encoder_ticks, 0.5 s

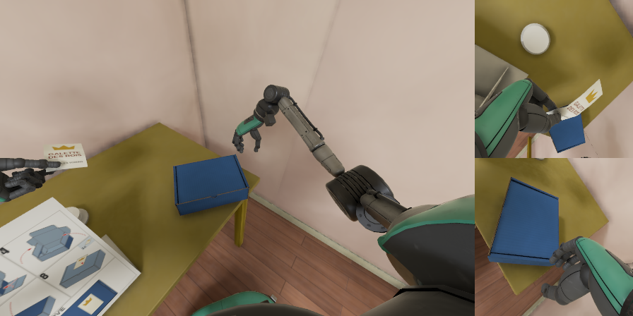R joints 46 27 -21 76 57 -93 -46, 553 -223 155, -10 -15 -98, 44 88 -18, 39, tips 15 20 124, 21 74 125, 4 74 125, -12 75 122, -28 76 109. L joints 25 64 -9 101 90 -80 128, 511 308 271, 43 -84 -32, 2 -35 94, 0, tips 15 -43 124, 16 -53 125, 6 -45 63, -10 -43 56, -22 -42 51. Torso joints 313. Base. Head -18 42. Camera 105 -26 591, 67 -23 -71, -31 -95 2
2570,2354,1809,2911,2701,995,1521,39,15,20,124,21,74,125,4,74,125,-12,75,122,-28,76,109,2334,2776,1942,3194,3070,1135,3501,0,15,-43,124,16,-53,125,6,-45,63,-10,-43,56,-22,-42,51,313,0,0,2048,1844,2522

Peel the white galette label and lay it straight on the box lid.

2570,2354,1809,2911,2701,995,1521,39,15,19,124,21,74,125,4,75,125,-12,75,122,-28,77,109,2670,2517,1681,3057,2897,1006,3454,1,17,-56,119,19,-40,119,6,-44,63,-10,-42,56,-21,-41,52,313,0,0,2048,1844,2522
